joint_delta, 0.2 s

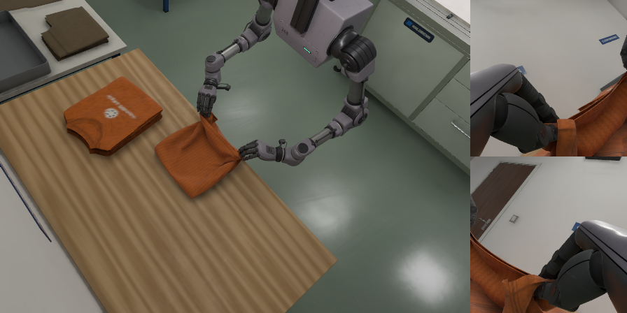R joints -25 14 110 114 -37 -100, 382 -118 92, 61 56 -56, 44 34 83, 0, tips 15 36 125, 21 49 125, 5 48 126, -11 47 122, -28 48 109. L joints -24 14 110 113 -37 -100, 383 117 91, 61 -56 -56, -44 35 -83, 0, tips 15 -38 125, 21 -51 126, 5 -51 126, -11 -47 121, -28 -48 109. Torso joints 524. Base. Camera 1114 595 1362, -45 -31 -84, -74 65 16

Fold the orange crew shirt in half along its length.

R496498476546491445500t505536482i498479490m500488493r500500500 L500499467559485435500t505464481i498522490m500511495r500500501 B500500500
